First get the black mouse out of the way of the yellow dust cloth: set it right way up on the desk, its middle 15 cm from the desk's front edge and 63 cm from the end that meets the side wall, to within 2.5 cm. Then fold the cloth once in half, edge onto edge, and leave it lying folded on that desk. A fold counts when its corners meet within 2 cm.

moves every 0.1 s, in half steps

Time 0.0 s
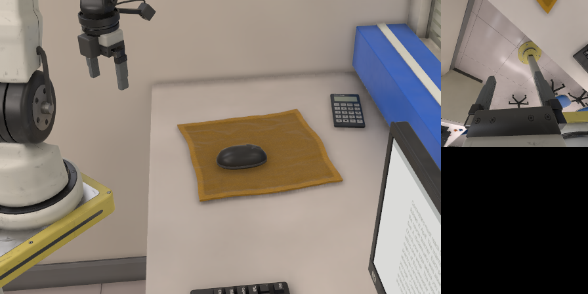C534 R446623490500600500577500436068

hold
R510508505500504500500
R529520513500510500500
R551536523500518500500
R570550534500524500500
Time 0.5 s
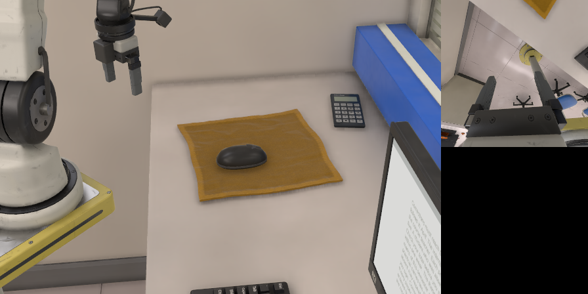C534 R454629494500600500570500429068

R580558538500528500500
R582558540500530500500
R584558540500530500500
R584560540500530498500
R584560540500530498500
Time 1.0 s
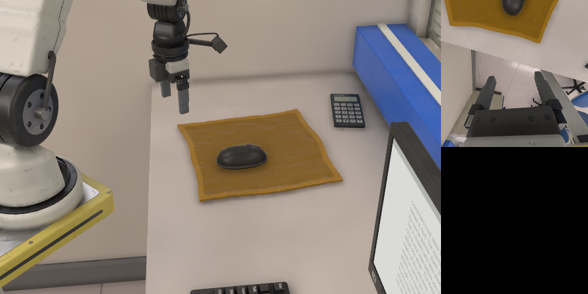C534 R476645504500600500548500412068

R584560540500530500500
R582562540502530500500
R580564538502528498500
R574570532500528498500
R563576527500528500500
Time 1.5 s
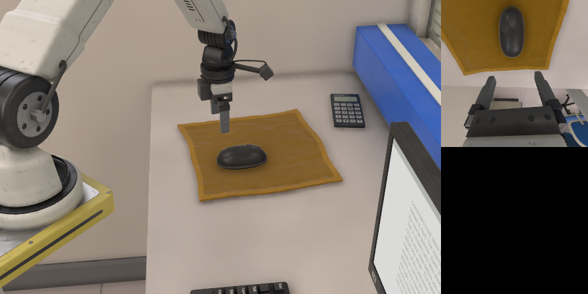C534 R497662514500600500523500403068

R545570518500524500500
R526554509500516500500
R512532503502508500500
R504514502502504498500
hold
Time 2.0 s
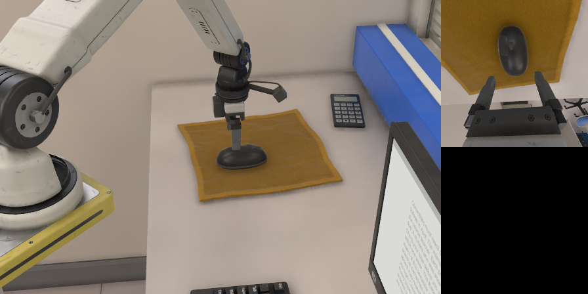C534 R502672516500600500512500401068

R498500500500500500500
hold
hold
R506514502
R514536503500502500500
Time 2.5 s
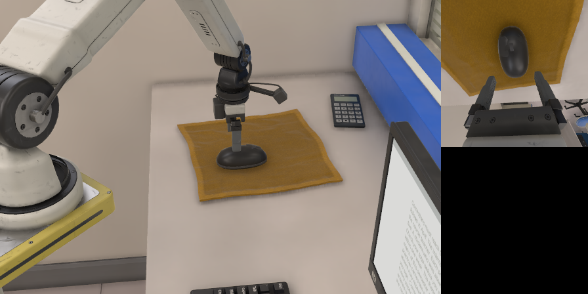C534 R503675516500600500512500401068

R516556501
R512564501
R506556502
R502540500
R500522500
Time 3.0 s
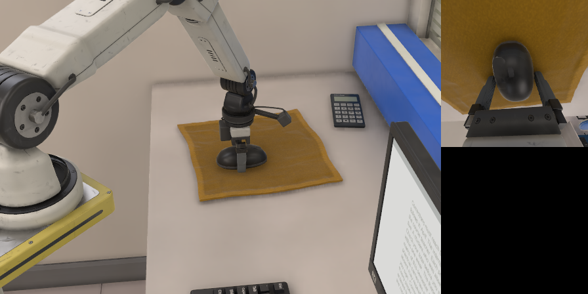C534 R505688516500600500511500401068

hold
hold
R500502500500500500496
R500502500
R500502500500500500496
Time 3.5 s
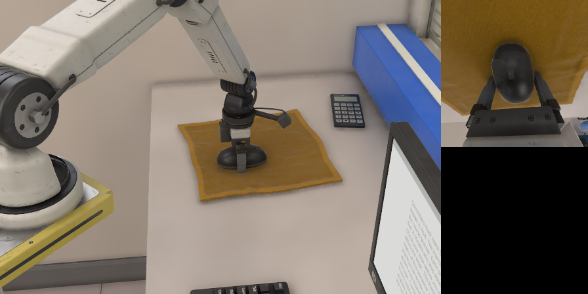C534 R505688516500600500511500401062

hold
R500502500500500500496
hold
R500500500500500500496
R500488496
R498470492
R497458474
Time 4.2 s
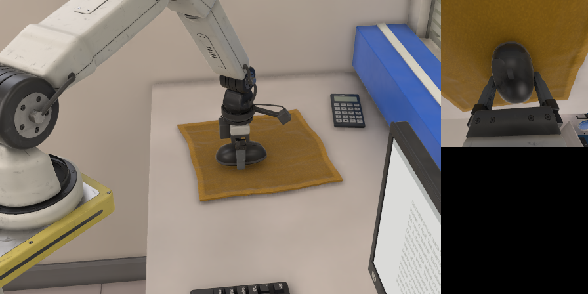C534 R505686515500600500511500401062

R493456446
R490468420
R487486407
R487498401
R487502401
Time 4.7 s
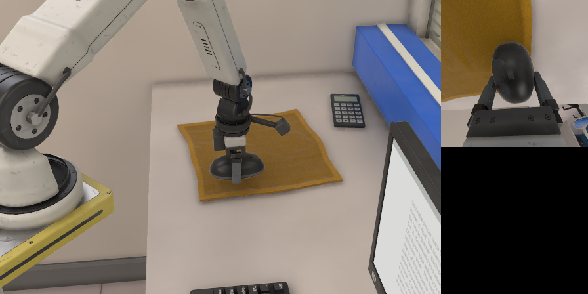C534 R502679492500600501511501401062

R487502401
R487502401
R487504401
R487508403
R488522417
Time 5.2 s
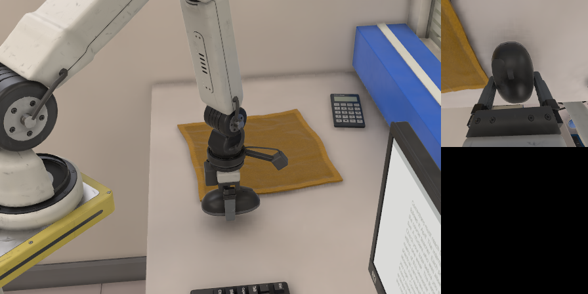C534 R498681466500600501511501401062

R491542438
R494546462
R499538484
R500522496
R500508500
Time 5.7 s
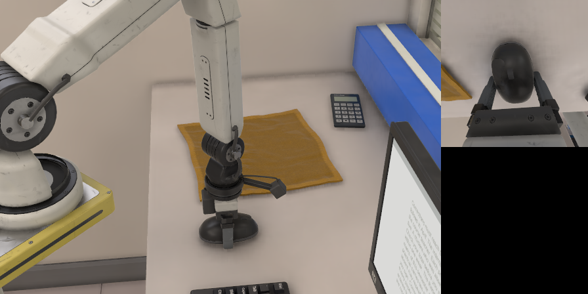C534 R498689459500600500511500401062

R500504500
hold
R500500500
hold
hold
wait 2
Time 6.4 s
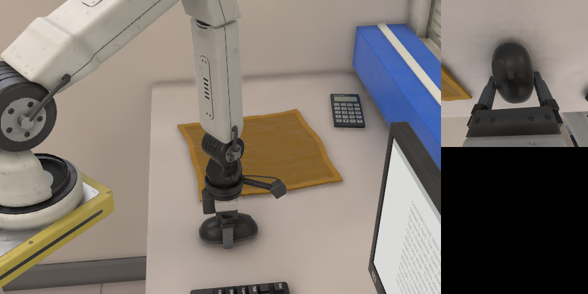C534 R498689459500600500511500401062

R500500500500500500510
hold
hold
hold
R500490500
R500472500
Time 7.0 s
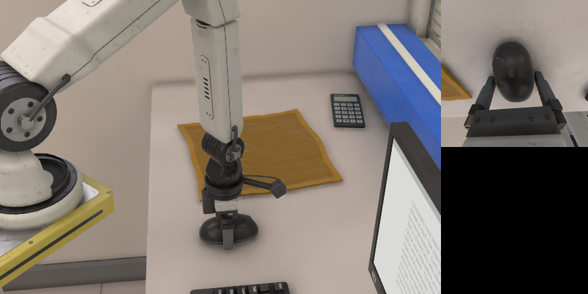C534 R497689459500600500511500401068

R498450508
R495430520500498500500
R488432543500496500496
R478460573
R473486596500498500496
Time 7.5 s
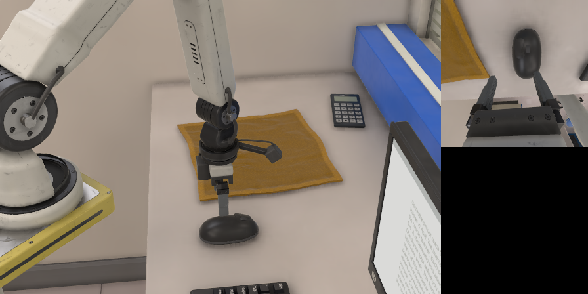C534 R496675466500600500512500401064

R471498602
R471500602500498500496
R471500602
R471500602500496500496
R471500602
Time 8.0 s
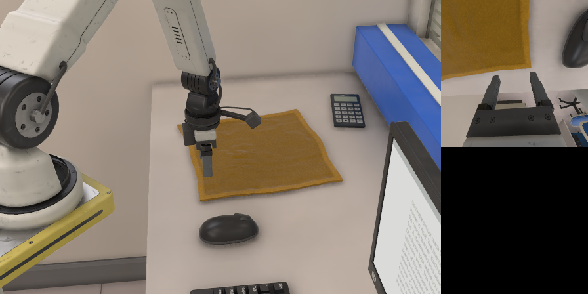C534 R488674493500600500514500401052

R471500602500498502496
R471500602500498502500
R471500602502498500496
R471500602502498500500
R471500602500498500496
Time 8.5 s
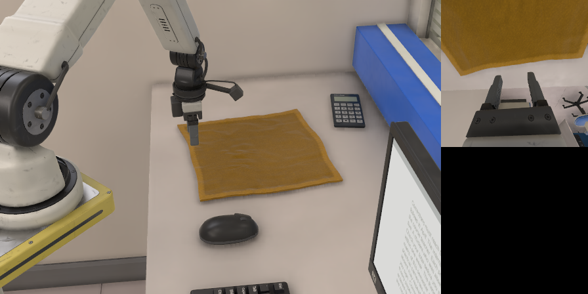C534 R480674523500600500517500401044

R471502600500498500500
R471508598500498500496
R475518591502498500500
R480526575502498500496
R485528553
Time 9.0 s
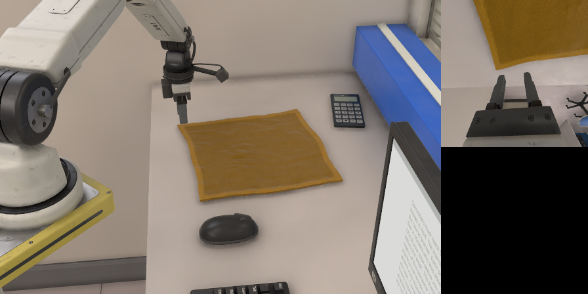C534 R473678547500600500518500402032

R492522530500498500500
R497510514
R500502504
hold
hold
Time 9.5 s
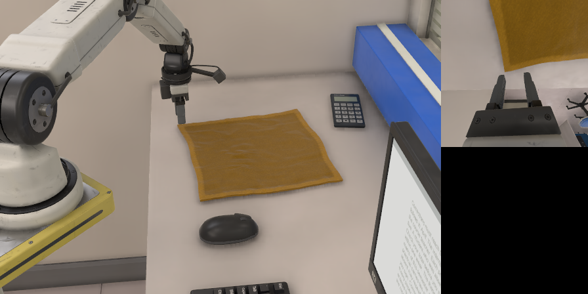C534 R471680551500600500519500402032

R502504502500494500500
R502512504500486500500
R500518504500480500500
R500520504502478500500
R500526504500486500500
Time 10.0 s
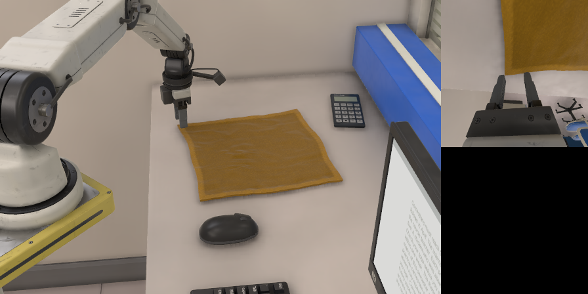C534 R471684552500600500533500406032

R500528504500494500500
R500522500
R500512500500500500492
R500506500
R500506500500500500492
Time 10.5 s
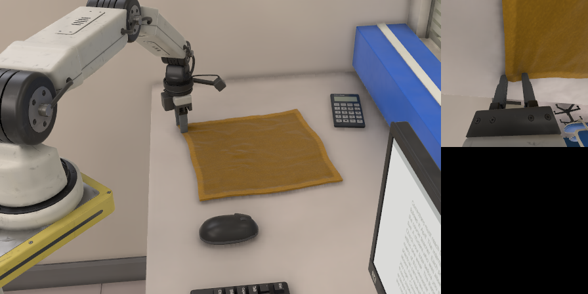C534 R472688552500600500534500406016

hold
R500504498500500500493
hold
R500504498500500500497
hold
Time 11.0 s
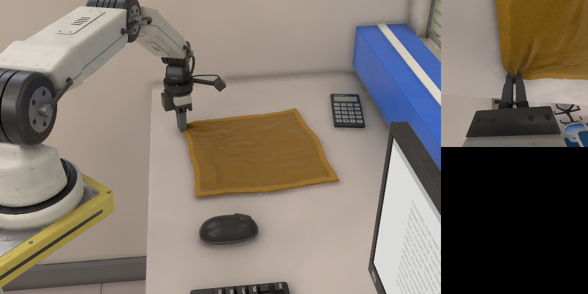C534 R472688552500600500534500406004

R500504500500500500497
hold
R500500498
R500478496500506500500
R502452494500514500500
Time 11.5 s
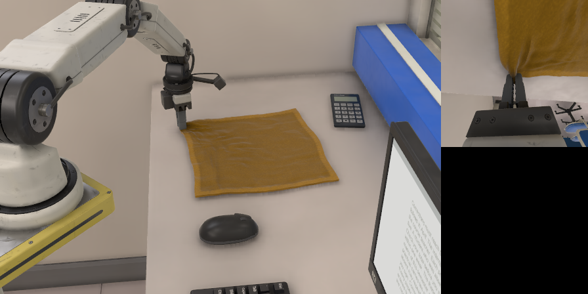C534 R472685552500600500532500405003

R503424490500520500500
R503410482500522500500
R505404472500516500500
R508410460
R513424439
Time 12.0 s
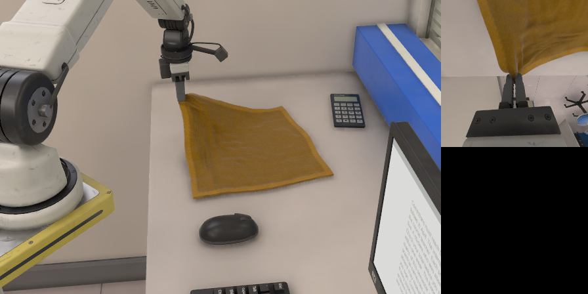C534 R473664546500600501519500402003

R516444423
R519470411
R521494405
R521508403
R519514407
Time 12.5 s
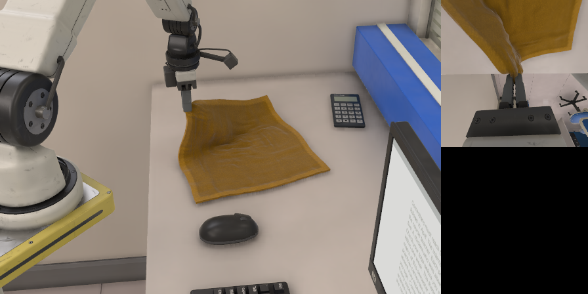C534 R478658520500600501520500402003

R516512425
R511508447
R505504474
R502502492
hold
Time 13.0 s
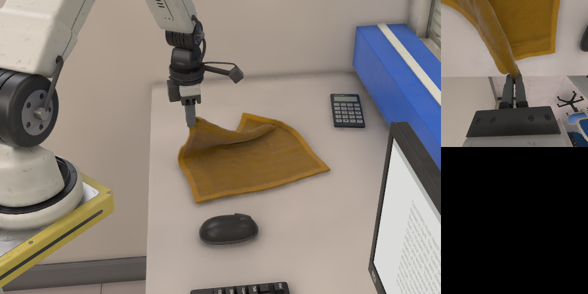C534 R480659511500600500520500402003

hold
hold
R500500498
R493504482500492500500
R486510465500482500500
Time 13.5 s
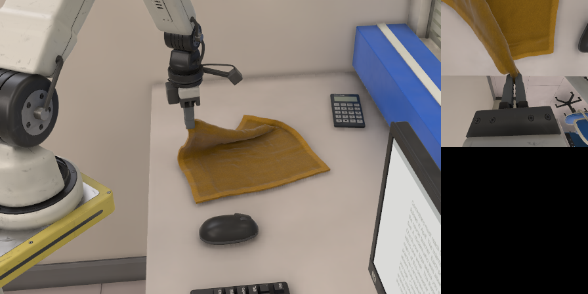C534 R479660508500600500524500403003

R487522449500482500500
R493532442500486500500
R499544444
R503556450
R504564460498500500500
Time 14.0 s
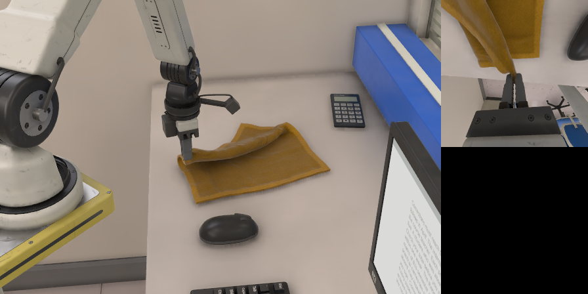C534 R479671494500600500532500405003

R505566472
R505556482
R503542490
R502524496
hold
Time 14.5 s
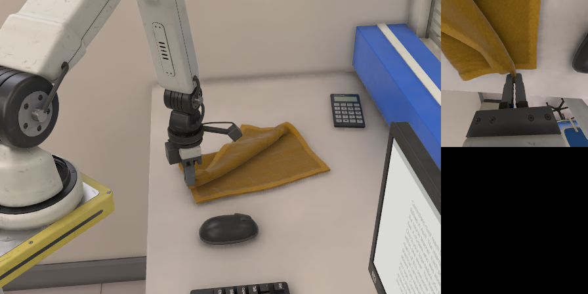C534 R479682491500600500532500405003

hold
hold
R498500500500500500529
hold
R500500500
hold
